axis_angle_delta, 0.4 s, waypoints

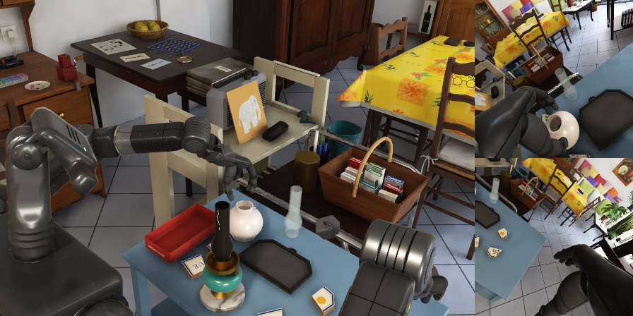R 361 -483 361, 0 0 -100, 100 0 0, 96, tips 15 -12 123, 21 106 124, 4 106 125, -13 107 122, -28 104 102. L 635 49 189, -2 -18 -98, -98 19 -1, 51, tips 16 -13 124, 24 -79 125, 6 -79 125, -10 -40 66, -22 -39 60. Base. Camera -165 -614 919, 65 55 -51, 65 -76 2

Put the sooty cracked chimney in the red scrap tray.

right position: 0.0 0.0 0.0
left position: -7.2 -3.8 7.1; rotation: 0.15 0.06 -0.99 6.2; gripper: 4.1; thumb: 0.0 -0.9 -0.1; index: 0.0 0.4 -0.1; middle: 0.0 0.5 -0.1; ring: 0.0 0.0 -0.1; little: 0.1 0.0 -0.1
base: 0.0 0.0 0.0
